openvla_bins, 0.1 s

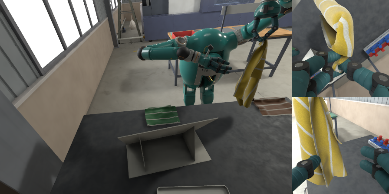R 420 -159 742, 93 34 -17, -35 60 -72, 60, tips 0 -39 145, 12 38 146, -12 37 146. L 543 -274 669, 6 95 31, 70 18 -70, 0, tips 0 6 143, 12 -7 146, -12 1 145. Base. Camera 720, -9 -79 -61

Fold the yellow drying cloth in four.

128 128 128 128 128 128 121 128 128 128 128 128 128 128 128 128 128 128 128 128 128 128 0 128 128 128 128 128 128 128 128 128 128 128 128
